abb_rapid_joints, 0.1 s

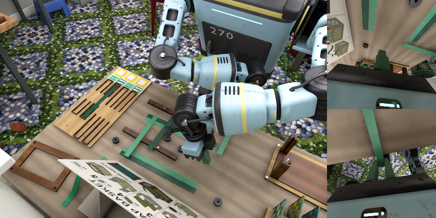R joints 93 -12 -101 105 66 -90 117, 231 127 23, 0 1 -100, 3 -100 -1, 18. L joints 120 12 -109 81 89 -94 -17, 532 115 103, -3 39 -92, -100 -8 0, 0. Torso joints 403. Base. Camera 881 183 758, -53 -34 -78, -54 84 0
T_ROB_R: MoveAbsJ [93.4,-11.6,-101.2,105.1,65.9,-90.2,117.0], vmax, fine, tool0;
T_ROB_R: g_MoveTo 18.1;
T_ROB_L: MoveAbsJ [120.4,11.8,-109.2,80.6,89.2,-94.5,-17.4], vmax, fine, tool0;
T_ROB_L: g_MoveTo 0.0;
Set_torso [403.0];
Set_base [0.0,0.0,0.0];

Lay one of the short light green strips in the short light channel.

T_ROB_R: MoveAbsJ [95.9,-9.6,-97.8,109.9,68.4,-93.4,118.4], vmax, fine, tool0;
T_ROB_R: g_MoveTo 14.1;
T_ROB_L: MoveAbsJ [120.4,11.7,-109.2,80.5,89.3,-94.5,-17.5], vmax, fine, tool0;
T_ROB_L: g_MoveTo 0.4;
Set_base [-0.2,-0.1,0.0];
